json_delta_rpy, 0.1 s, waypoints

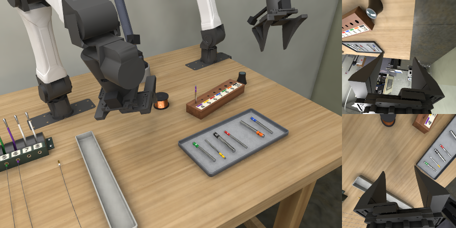R 325 -153 968, -7 35 -93, 68 70 22, 75. L 328 332 978, 50 -25 -83, 40 91 -4, 75. Camera 832 -387 1309, -69 44 -57, 56 82 -5

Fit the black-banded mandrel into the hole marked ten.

{"right": {"position": {"x": -2.7, "y": -43.0, "z": 1.5}, "rotation": {"roll": -6.1, "pitch": -9.1, "yaw": 2.0}}, "left": {"position": {"x": 0.0, "y": 0.1, "z": 0.1}}}
